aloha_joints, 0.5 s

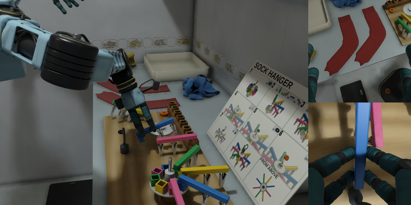R joints 75 85 -97 134 -132 84 -8, 377 -377 889, 24 -37 -90, -48 -85 22, 7, tips 19 -11 130, 19 13 131, -19 11 131, -19 -13 130. L joints 63 69 -17 138 -82 91 -69, 386 183 1204, 55 -41 -73, -67 -73 -9, 112, tips 19 66 131, 19 -66 131, -19 -66 131, -19 66 131. Torso joints 705. Base. Camera -55 -1053 1339, 51 75 -41, 83 -56 0
[1.097, 1.205, -0.296, 2.406, -1.424, 1.586, -1.208, 1.00, 0.019, 0.066, 0.131, 0.019, -0.066, 0.131, -0.019, -0.066, 0.131, -0.019, 0.066, 0.131, 1.304, 1.481, -1.699, 2.335, -2.297, 1.468, -0.131, 0.06, 0.019, -0.011, 0.130, 0.019, 0.013, 0.131, -0.019, 0.011, 0.131, -0.019, -0.013, 0.130, 0.705, 0.000, 0.000, 0.000]

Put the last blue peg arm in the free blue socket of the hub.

[1.103, 1.201, -0.299, 2.403, -1.425, 1.589, -1.207, 1.00, 0.019, 0.066, 0.131, 0.019, -0.066, 0.131, -0.019, -0.066, 0.131, -0.019, 0.066, 0.131, 1.462, 1.845, -1.556, 2.323, -1.904, 1.361, -1.218, 0.00, 0.019, 0.017, 0.113, 0.019, -0.027, 0.101, -0.019, -0.028, 0.101, -0.019, 0.026, 0.101, 0.704, 0.000, 0.000, 0.000]
